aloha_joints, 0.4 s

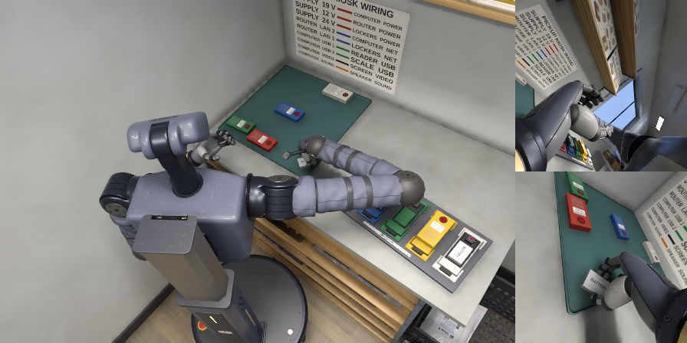R joints 51 82 -72 135 45 -51 47, 414 -272 22, 0 0 -100, 95 31 -1, 35, tips 15 22 124, 24 71 125, 6 71 125, -10 40 61, -21 40 56. L joints -6 12 -22 137 110 -45 19, 269 -23 281, -52 -77 38, -85 41 -34, 52, tips 15 -14 124, 21 -80 125, 4 -80 125, -12 -81 122, -27 -83 109. Torso joints 618. Base. Camera -436 -342 1154, 57 18 -80, 10 -98 -15
[-0.113, 0.212, -0.377, 2.390, 1.925, -0.785, 0.330, 0.54, 0.015, -0.014, 0.124, 0.021, -0.080, 0.125, 0.004, -0.080, 0.125, -0.012, -0.081, 0.122, -0.027, -0.083, 0.109, 0.886, 1.434, -1.248, 2.348, 0.793, -0.890, 0.815, 0.36, 0.015, 0.022, 0.124, 0.024, 0.071, 0.125, 0.006, 0.071, 0.125, -0.010, 0.040, 0.061, -0.021, 0.040, 0.056, 0.618, 0.000, 0.000, 0.000]

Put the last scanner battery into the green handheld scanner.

[-0.114, 0.212, -0.377, 2.390, 1.926, -0.786, 0.330, 0.54, 0.015, -0.013, 0.124, 0.021, -0.080, 0.125, 0.004, -0.080, 0.125, -0.012, -0.080, 0.122, -0.028, -0.084, 0.110, 0.915, 1.450, -1.222, 2.365, 0.852, -0.916, 0.791, 0.20, 0.017, 0.043, 0.118, 0.023, 0.060, 0.123, 0.006, 0.059, 0.121, -0.010, 0.041, 0.058, -0.021, 0.041, 0.053, 0.618, 0.000, 0.000, 0.000]
